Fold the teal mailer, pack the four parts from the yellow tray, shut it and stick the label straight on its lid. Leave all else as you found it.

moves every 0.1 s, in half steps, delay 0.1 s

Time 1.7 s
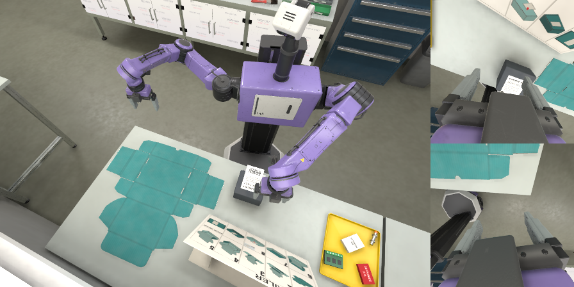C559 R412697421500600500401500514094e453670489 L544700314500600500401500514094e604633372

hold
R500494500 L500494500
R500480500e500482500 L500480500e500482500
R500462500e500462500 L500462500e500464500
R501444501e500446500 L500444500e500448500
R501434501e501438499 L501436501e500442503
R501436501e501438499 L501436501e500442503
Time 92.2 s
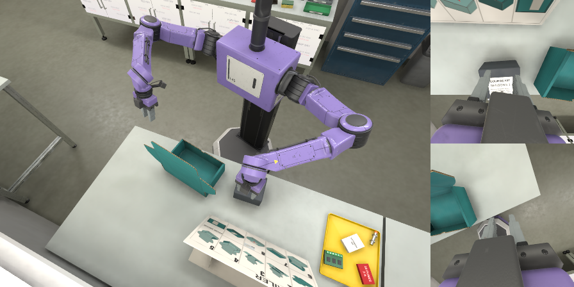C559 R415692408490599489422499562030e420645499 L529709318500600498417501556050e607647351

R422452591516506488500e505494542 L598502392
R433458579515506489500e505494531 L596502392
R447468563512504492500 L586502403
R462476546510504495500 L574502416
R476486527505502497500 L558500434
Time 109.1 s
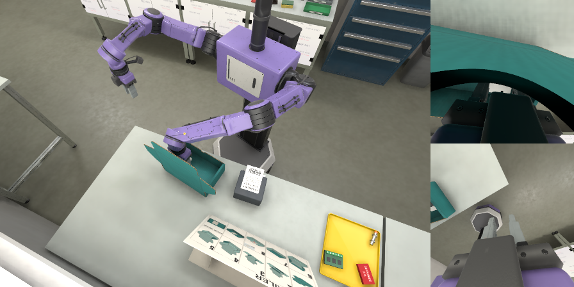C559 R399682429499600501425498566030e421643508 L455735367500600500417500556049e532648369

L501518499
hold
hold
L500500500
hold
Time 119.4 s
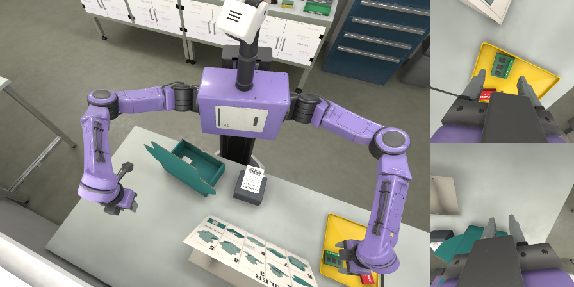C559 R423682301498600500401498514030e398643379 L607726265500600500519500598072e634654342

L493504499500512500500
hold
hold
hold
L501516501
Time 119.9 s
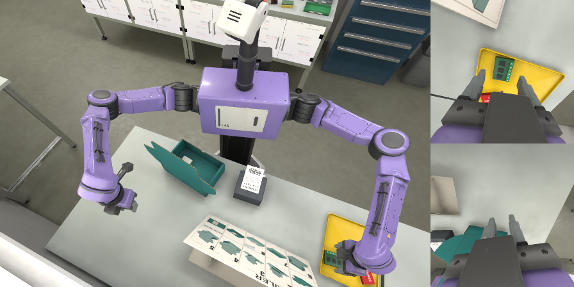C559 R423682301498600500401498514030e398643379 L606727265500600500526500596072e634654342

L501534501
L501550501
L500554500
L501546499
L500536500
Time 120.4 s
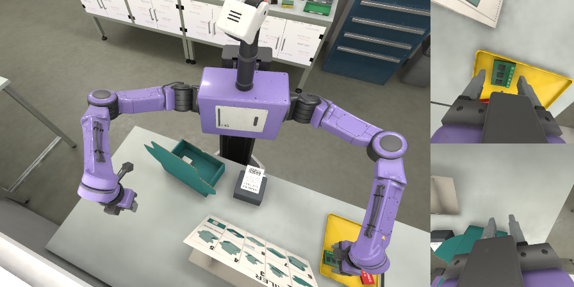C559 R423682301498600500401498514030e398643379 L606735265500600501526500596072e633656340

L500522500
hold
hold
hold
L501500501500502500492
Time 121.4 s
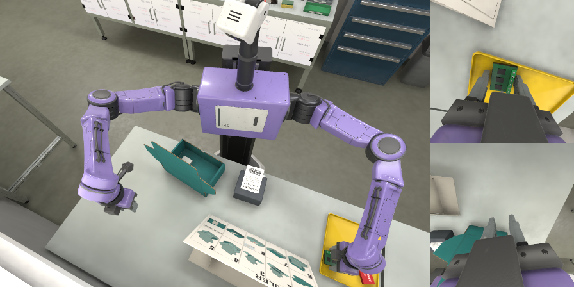C559 R423682301498600500401498514030e398643379 L606738265500600500527500596050e632657340

L500500500500500500492
hold
L500498500
L500490500
L500476500
L500454500e508492509
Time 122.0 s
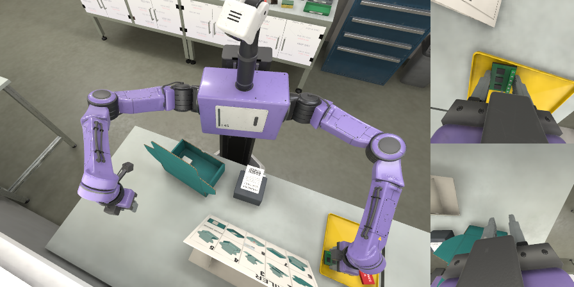C559 R423682301498600500401498514030e398643379 L606737265500600500527500596049e633657340

L500436500
L500424500
L506422502
L529430507
L556440512
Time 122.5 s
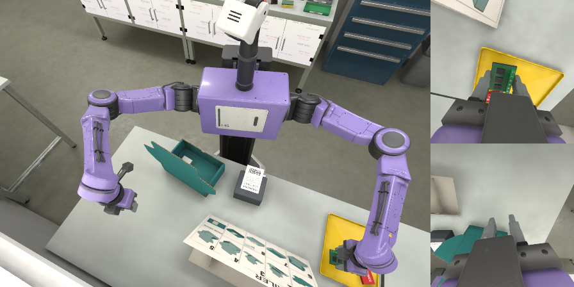C559 R422682301498600500401498514030e398643379 L607723265500600500527500596049e634653343

L578448518
L586452520
L580458518
L569462516
L553470512
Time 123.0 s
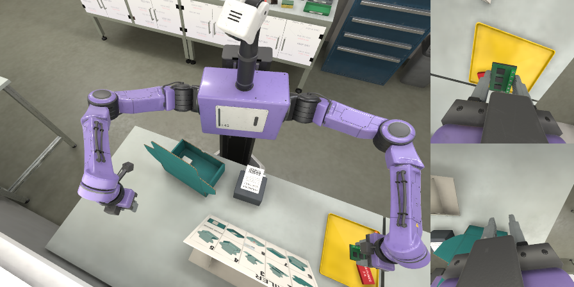C559 R423682301498600500401498514030e398643379 L622714268500600500527500596049e640652350

L539478508
L523488504
hold
L504498501
hold
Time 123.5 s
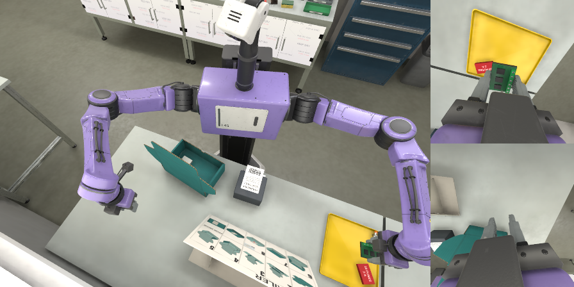C559 R423682301498600500401498514030e398643379 L627711269500600500527500596049e641652352

hold
hold
B498500497
B491500487
B481500473
R498498509 L498496506 B472501457
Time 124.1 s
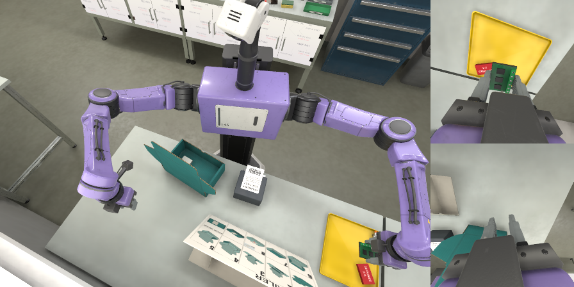C559 R420682306498600501401498517030e397643386 L624712269500600501529499596049e640652353

L496494507 B464502443
R495498509 L495494503499502499500 B457503434
B451504428
B448504424
L500500503 B447504424
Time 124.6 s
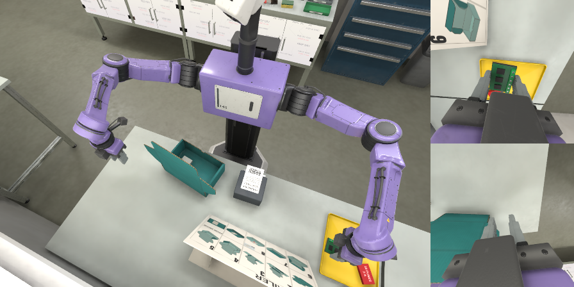C559 R402682358499600501408499540030e399643441 L591711273500600500552500585049e627652349

B448504426
B451504429
B456504437
B462503447
L503502497 B470502460
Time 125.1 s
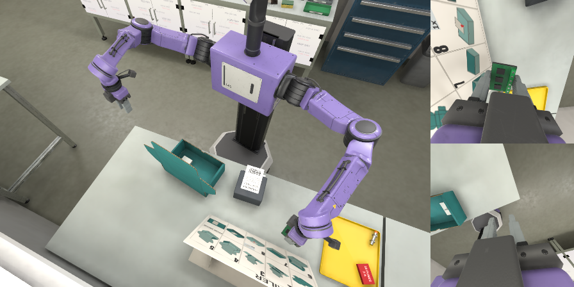C559 R397682416499600500421499561030e415643496 L558711286500600500572500570049e612652350

R502500494 L504502496 B480502474
B490501487
R498502490 L502504494
hold
hold
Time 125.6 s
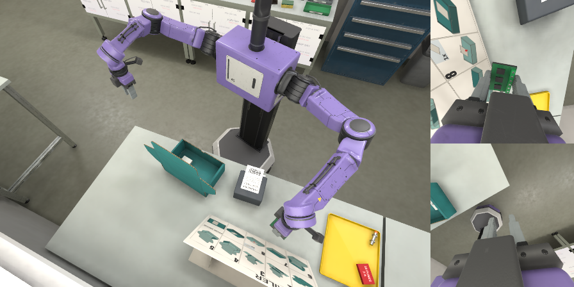C559 R398682426499600501424498565030e420643506 L554711289500600500575500566049e611652351

hold
hold
hold
hold
hold
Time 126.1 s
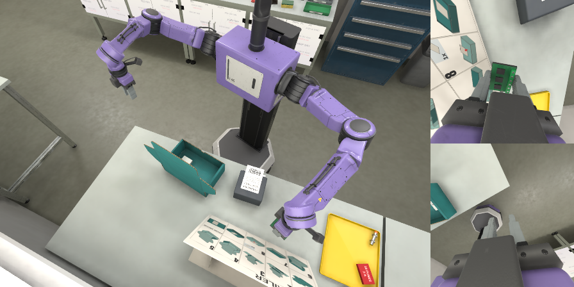C559 R398682426499600501424498565030e420643506 L554711289500600500575500566049e610652351

hold
hold
L478498518500498500500 B500500500
L456500538500496500500
L426498563500492500500
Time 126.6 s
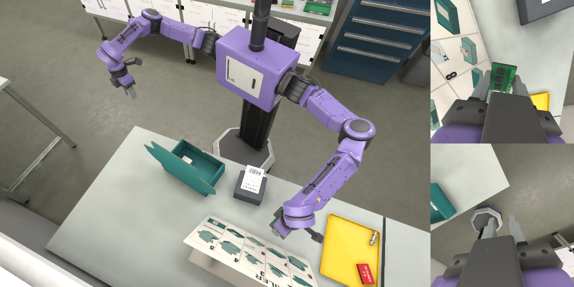C559 R398682426499600501424498565030e420643506 L551711291500600500575500567049e610651351

L407498581500490500500
L394496593500490500500
L388498596501490501500e457476491
L387498597501488501500e446476489
L387498597501488501500e441474491
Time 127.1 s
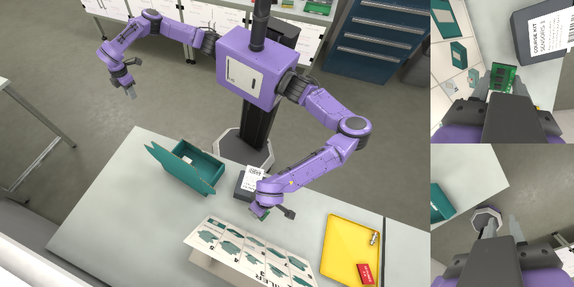C559 R398682427499600501424498565030e420643506 L530711309500600500570500572049e603647350

L387498597501488501500e430470491
L387498597500488500500e422468495
L385498596500488500500e416470498
L384498595500490500500e408472501
L382500591501490501500e398474506
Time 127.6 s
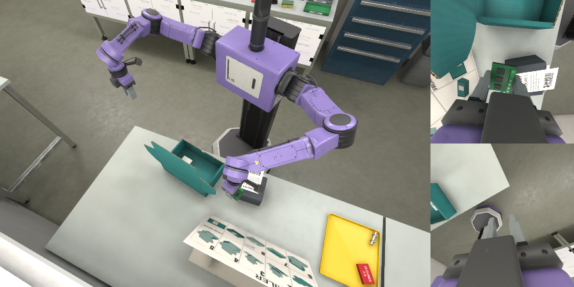C559 R398682426499600501424498565030e420643506 L507710328501600499563500577049e587640349

L378500587501490501500e393478512
L376502580501488501500e385484518
L377512575500488503500e382496521
L399546560e400514516
L427584543500494503500e421536508
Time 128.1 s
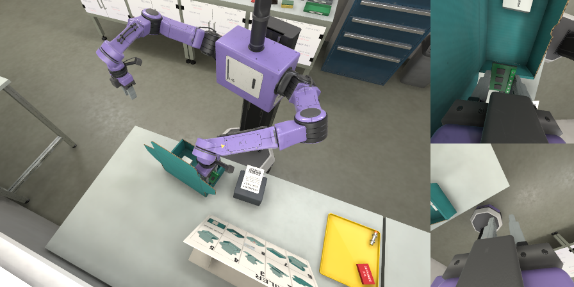C559 R398682426499600501424498565030e420643506 L485711342501600500558500582049e569637351

L460606524e448548499
L484608509e468550493
L496592502e480544493
L500576500e487536494
L501556499e491528495
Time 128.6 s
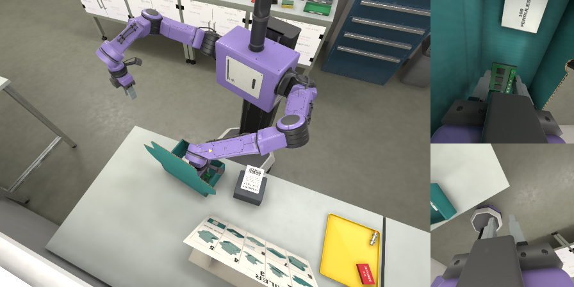C559 R398682426499600501424498565030e420643506 L478732347500600500556500583049e556647351

L501542499
L500526497
L501518499
hold
hold
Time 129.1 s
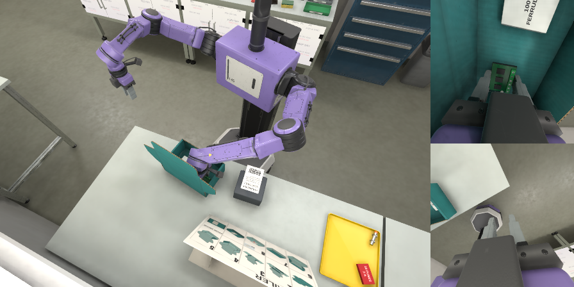C559 R398682426499600501424498565030e420643506 L478738347500600500556500583049e555650351

hold
hold
L500500500500500500514
L500500500500500500509
hold
hold
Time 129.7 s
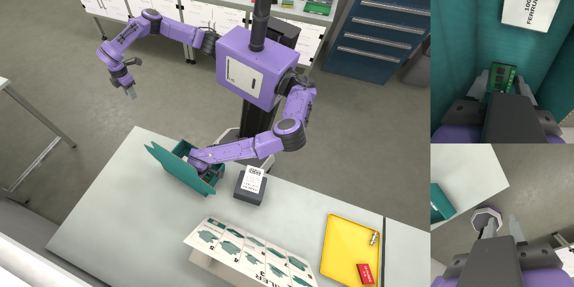C559 R398682426499600501424498565030e420643506 L478738347500600500556500583058e555650351

L500486500
L500462500
L500428500
L500396500e517452507
L508380497e527446508
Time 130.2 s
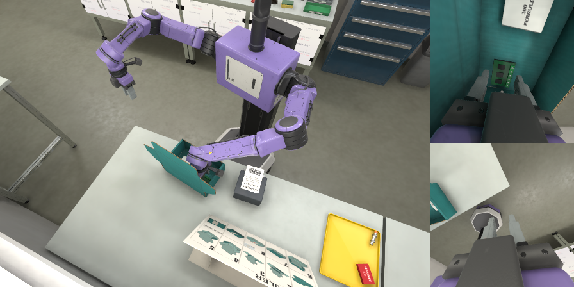C559 R398682426499600501424498565030e420643506 L478729346499600500556500583058e557645351

L525376487e543446506
L552398471e562456499
L582432453e584474489
L607466440e602490484
L619488432e611504483
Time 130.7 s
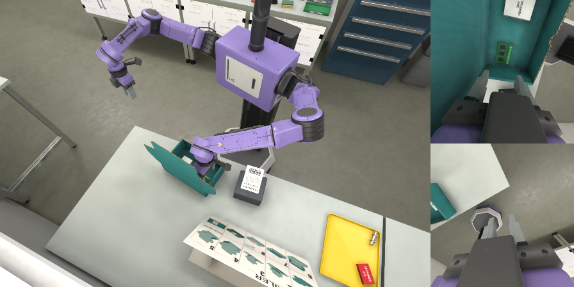C559 R398682427499600501424499565030e420643506 L487711342499600500556501583058e566637351

L625498429e611514486
L625502429e611520492
L625502429e609524498
L626502427500500497500e606528504
L624502426e600532508
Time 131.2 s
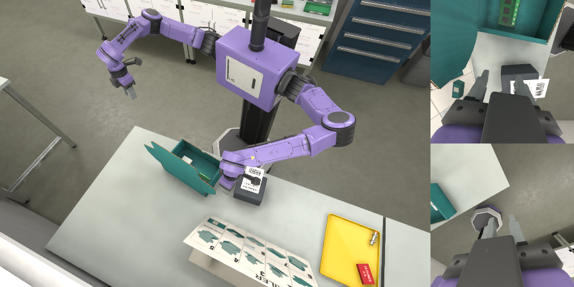C559 R398682426499600501424499565030e420643506 L513710326499600500556501583058e594641349

L624502423e591534512
L617502416e579534514
L611502408
L603504399
L600504393
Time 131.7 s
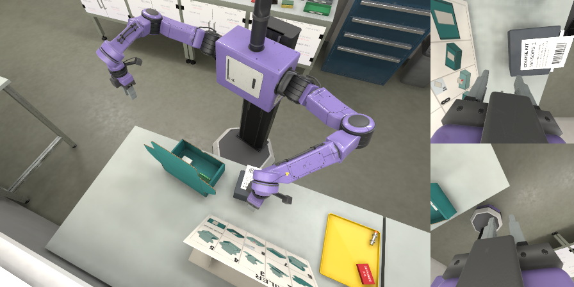C559 R398682426499600501424498565030e420643506 L536710309499600500556500583058e609647351

L590504398
L581504409
L565502427
L550502443
L533502463
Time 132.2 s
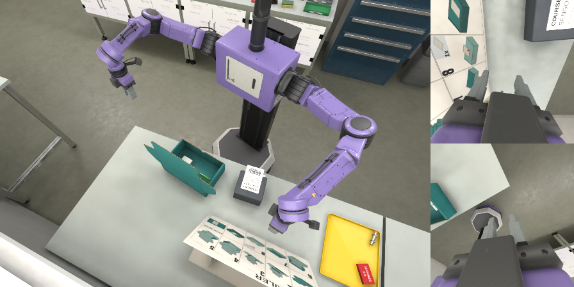C559 R398682426499600501424498565030e420643506 L552710292500600501556500583058e610649351

L519500479
hold
hold
hold
hold
B502500503
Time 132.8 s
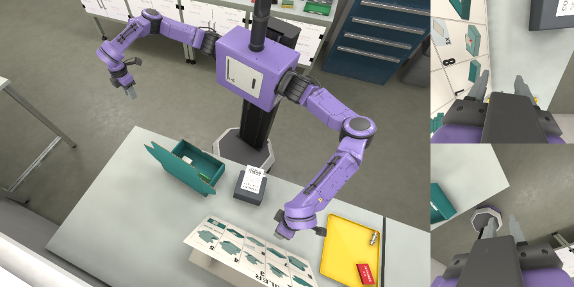C559 R398682426499600501424498565030e420643506 L554711289500600500556500583058e610650351

B509500513
B519500527
R498502493 L501504496 B528501540
B536502551
R499502492 L504506496 B543502560
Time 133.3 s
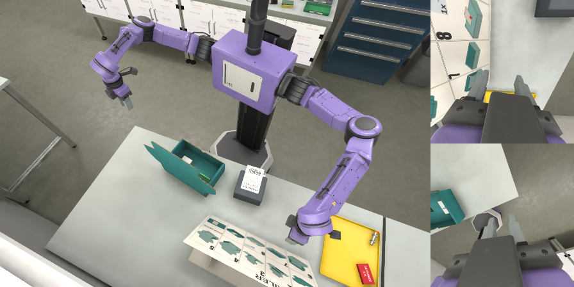C559 R397682400499600500417499556030e410643481 L568710282500600500546500589058e617650351

R502500494 L504502498 B548503566
L503500500500498500500 B551503572
B552504574
B551503572
B547503568
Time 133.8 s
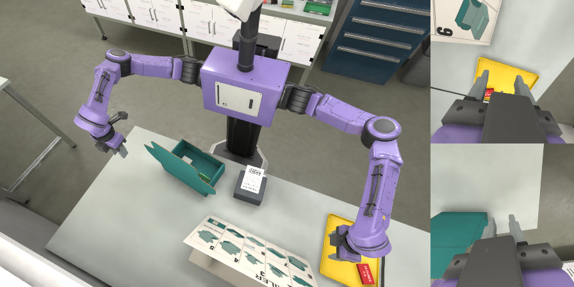C559 R405682346499600500406499534030e398643434 L599710273500600500523500597058e628650350

B543503561
B536502553
L500498503 B528501539
R498498506 L497498503 B519501526
B510501514
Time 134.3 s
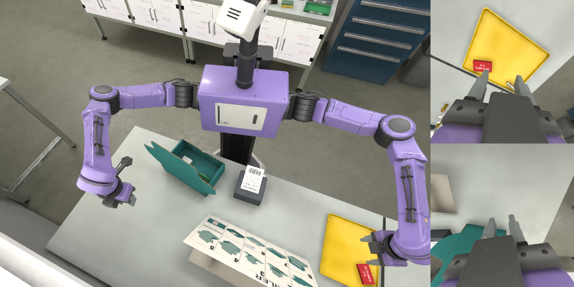C559 R422682302498600501401498515030e398643382 L627711270500600500503500600058e640650353

R495498509 L496496502500502500500
hold
hold
hold
hold
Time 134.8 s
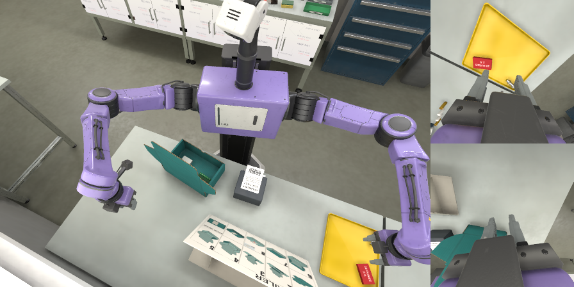C559 R422682302498600500401498514030e397643381 L627710270500600500503500600058e640649353

hold
hold
hold
hold
hold
L503514484500500500525 B500500500
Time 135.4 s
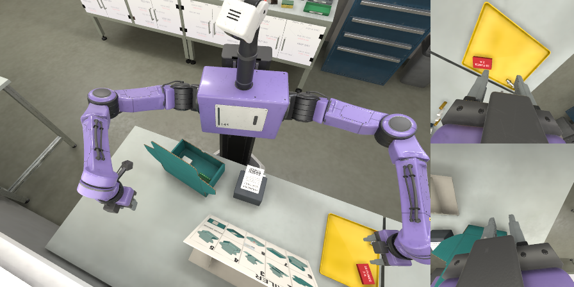C559 R422682302498600500401498514030e397643380 L627711270500600500503500600058e640649353

L507530468500498500500
L511550446500496500500
L516564428500494500500
L515566425
L514562433497496500500
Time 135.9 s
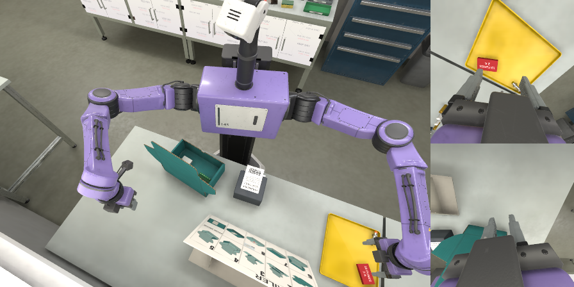C559 R422682302498600500401498514030e397643380 L629718262500600501500499600083e632652342

L510548447497496500500
L508534461
L504520477
hold
hold
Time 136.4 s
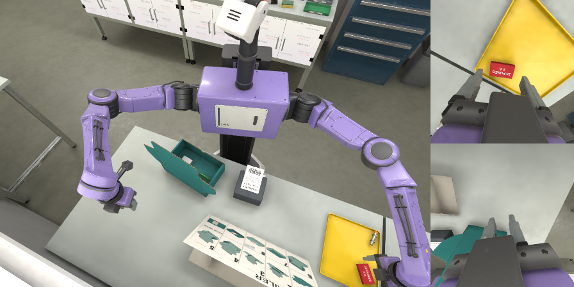C559 R422682302498600500401498514030e397643380 L631727253500600501499499600083e625657335

L500500497
hold
hold
hold
L500518503
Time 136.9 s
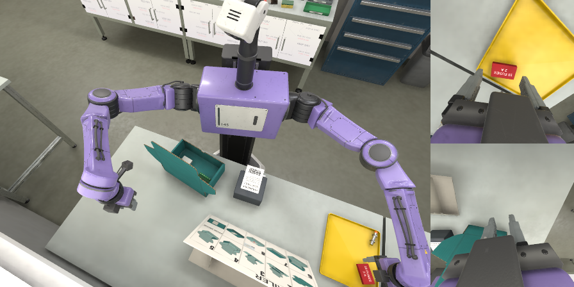C559 R422682302498600500401498514030e397643380 L631727252500600500499500600083e624657334

L500536503
L502550504
L500552503
L501546501
L500536500
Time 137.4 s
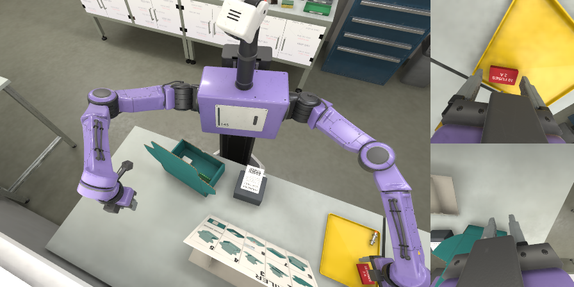C559 R422682302498600500401498514030e397643380 L631735253500600500499500600083e624660334

L500522500
hold
hold
hold
L500500500500498500492
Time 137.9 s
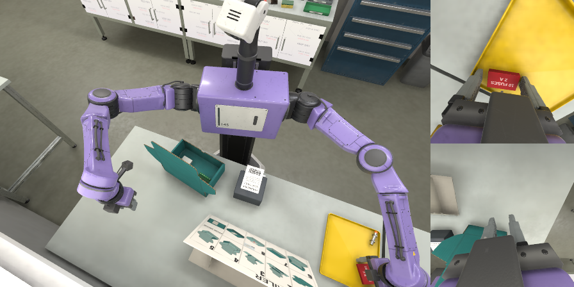C559 R422682302498600500401498514030e397643380 L631738253500600500499500600083e624661333

hold
L500500500500500500492
hold
L500500500500500500492
hold
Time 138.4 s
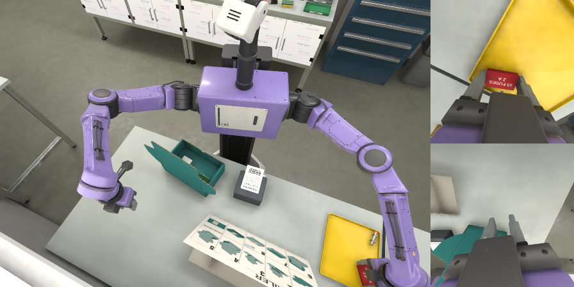C559 R422682302498600500401498514030e397643380 L631738253500600500498500600064e624661333

L500498500
L499488501
L499476501500500500492
L500454500
L500436500e509478511
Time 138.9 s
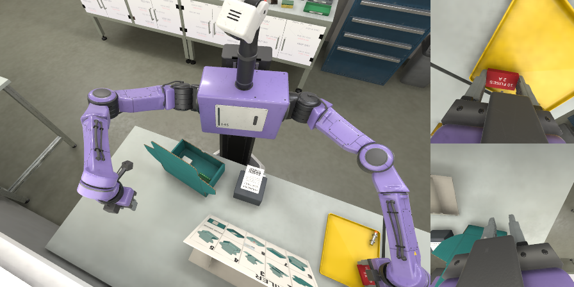C559 R422682302498600500401498514030e397643380 L631736253500600500498500600064e624661334

L500424500
L499422507
L494422534
L485426565
L481434582
